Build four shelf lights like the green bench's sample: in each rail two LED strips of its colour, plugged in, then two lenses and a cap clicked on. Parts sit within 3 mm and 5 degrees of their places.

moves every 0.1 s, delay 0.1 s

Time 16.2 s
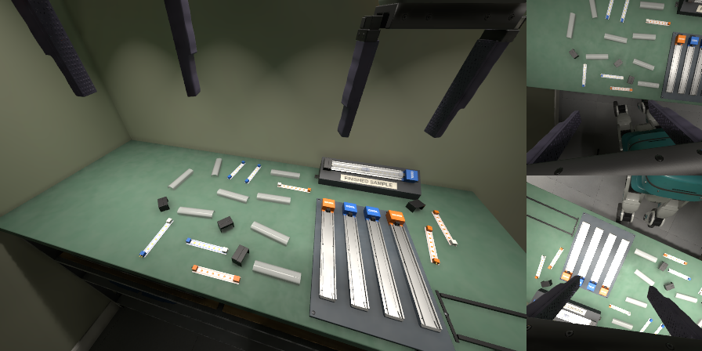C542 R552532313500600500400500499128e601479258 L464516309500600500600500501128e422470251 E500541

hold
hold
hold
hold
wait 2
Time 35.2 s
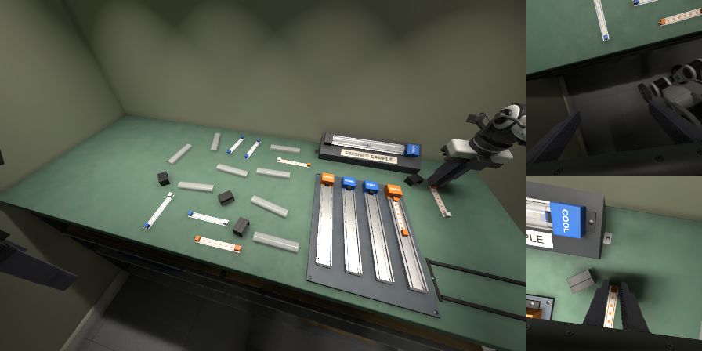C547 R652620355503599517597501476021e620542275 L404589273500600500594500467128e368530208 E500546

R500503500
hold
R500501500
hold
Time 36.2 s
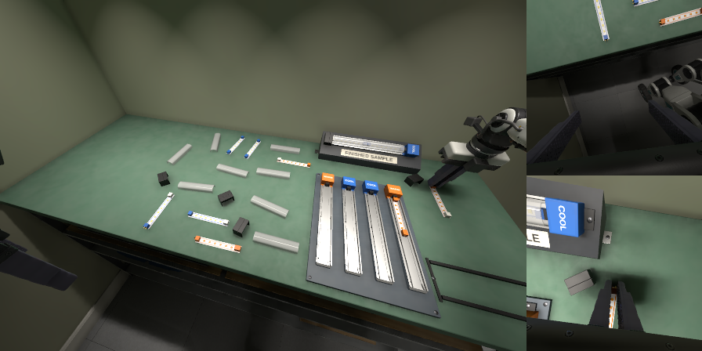C547 R652622355504599517597500476011e620542276 L404589273500600500594500467128e368530208 E500546

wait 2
R500493500
R499484499
R492475495
R483471489500498500500e522478475 Le500500499
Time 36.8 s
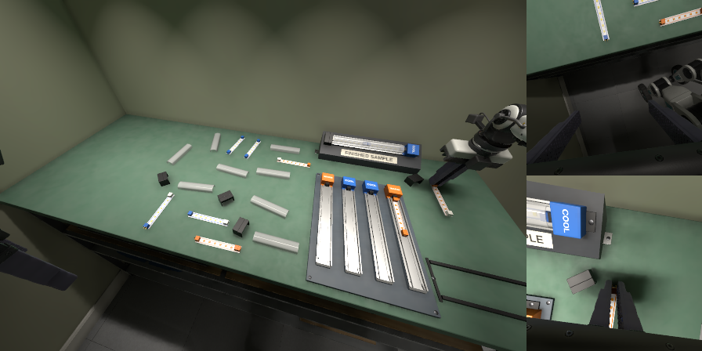C547 R652618355504599517597500476010e621541274 L404589273500600500594500467128e368530208 E500546

R472475481500497500500
R462484475499496501500
R455492472499495501500
R452496470499494501500
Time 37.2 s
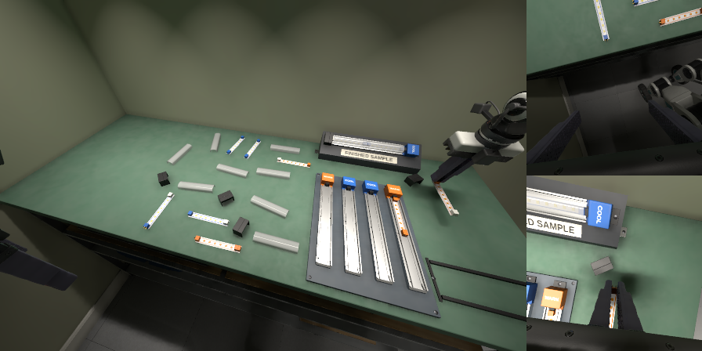C547 R641608347504598517598499480010e632533261 L404589273500600500594500467128e368530208 E500546

R450499468499494501500
R450500468500494501500
R450500469500494501500
R450500469499494501500
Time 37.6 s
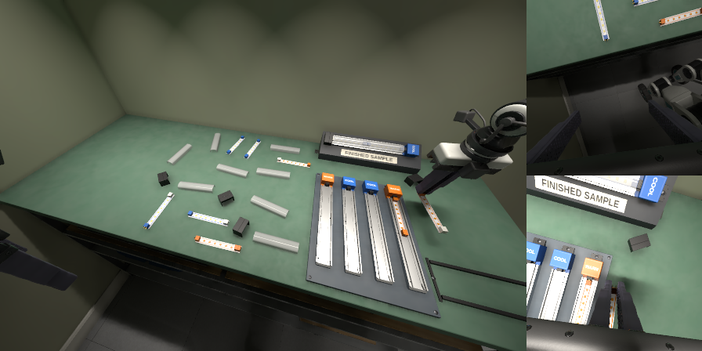C547 R620607333503598518599499488010e637533249 L404589273500600500594500467128e368530208 E500546

R449501468499495501500
R450501468499495501500
R450501469499494501500e499497501
R450502469499494501500e498496506
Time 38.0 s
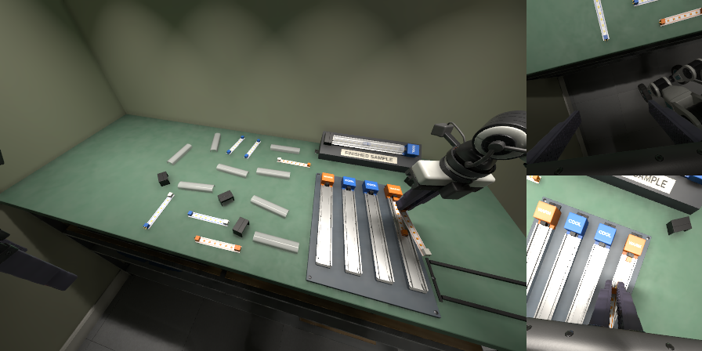C547 R598607319501598518600500496010e639533245 L404589273500600500594500467128e368530208 E500546

R450503469499494500500e497498511
R451505469499494500500e494498517
R458506473499495501500
R466506478499496501500
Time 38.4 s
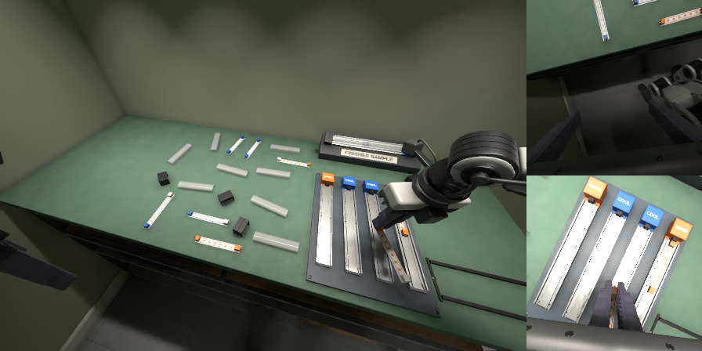C547 R577608306500598518600499505010e637532250 L404589273500600500594500467128e368530208 E500546

R477505485
R486503491
R493502496500499501500
R498501499
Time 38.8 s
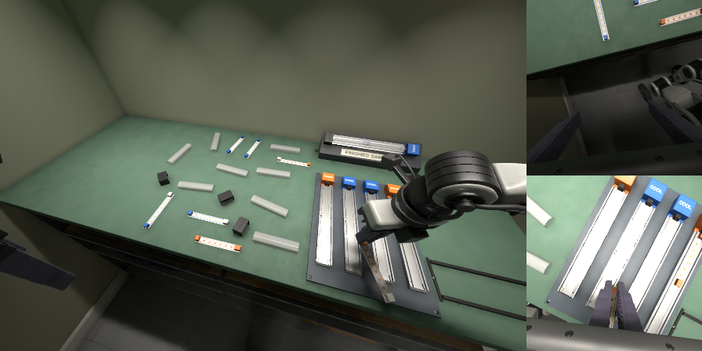C547 R566610298499599517600500509010e634532256 L404588273500600500594500467128e368530208 E500546

hold
hold
hold
B500500493
